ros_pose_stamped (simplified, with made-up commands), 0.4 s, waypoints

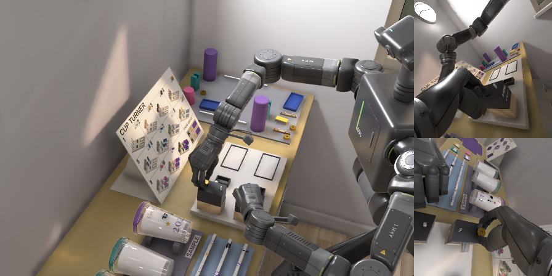R 550 3 927, 0 -1 -100, 70 71 -1, 15, tips 10 32 123, 25 60 124, 9 64 125, -10 42 56, -22 42 51. L 419 84 920, 1 -55 -84, -4 84 -55, 0, tips 21 -44 80, 20 -48 124, 6 -43 75, -10 -40 67, -22 -39 60. Base. Camera 669 1136 2029, -8 -77 -63, -100 6 6
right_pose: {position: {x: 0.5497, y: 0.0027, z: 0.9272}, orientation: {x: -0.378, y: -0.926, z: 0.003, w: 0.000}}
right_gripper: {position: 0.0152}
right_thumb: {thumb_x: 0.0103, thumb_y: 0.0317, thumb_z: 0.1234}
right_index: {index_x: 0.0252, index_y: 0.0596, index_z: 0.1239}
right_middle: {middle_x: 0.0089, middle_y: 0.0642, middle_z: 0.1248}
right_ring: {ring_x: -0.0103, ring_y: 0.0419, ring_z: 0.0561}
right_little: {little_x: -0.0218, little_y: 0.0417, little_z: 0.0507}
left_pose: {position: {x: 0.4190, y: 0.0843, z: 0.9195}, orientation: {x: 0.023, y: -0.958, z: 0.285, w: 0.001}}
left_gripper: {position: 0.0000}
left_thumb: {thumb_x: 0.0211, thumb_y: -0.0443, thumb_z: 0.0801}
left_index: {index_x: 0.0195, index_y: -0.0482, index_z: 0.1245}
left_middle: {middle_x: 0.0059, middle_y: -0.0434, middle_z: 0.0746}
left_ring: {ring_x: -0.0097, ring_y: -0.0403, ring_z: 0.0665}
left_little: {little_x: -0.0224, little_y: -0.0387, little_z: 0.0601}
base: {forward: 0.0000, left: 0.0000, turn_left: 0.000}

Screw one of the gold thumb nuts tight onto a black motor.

right_pose: {position: {x: 0.5515, y: 0.0028, z: 0.9277}, orientation: {x: -0.564, y: -0.826, z: 0.001, w: 0.002}}
right_gripper: {position: 0.0005}
right_thumb: {thumb_x: 0.0237, thumb_y: 0.0689, thumb_z: 0.1050}
right_index: {index_x: 0.0205, index_y: 0.0456, index_z: 0.1185}
right_middle: {middle_x: 0.0051, middle_y: 0.0436, middle_z: 0.1158}
right_ring: {ring_x: -0.0101, ring_y: 0.0434, ring_z: 0.0556}
right_little: {little_x: -0.0214, little_y: 0.0417, little_z: 0.0506}
left_pose: {position: {x: 0.4169, y: 0.0851, z: 0.9061}, orientation: {x: 0.022, y: -0.961, z: 0.276, w: 0.002}}
left_thumb: {thumb_x: 0.0211, thumb_y: -0.0444, thumb_z: 0.0799}
left_index: {index_x: 0.0201, index_y: -0.0347, index_z: 0.1183}
left_middle: {middle_x: 0.0062, middle_y: -0.0434, middle_z: 0.0754}
left_ring: {ring_x: -0.0096, ring_y: -0.0401, ring_z: 0.0671}
left_little: {little_x: -0.0228, little_y: -0.0386, little_z: 0.0608}
base: {forward: 0.0000, left: -0.0001, turn_left: -0.001}
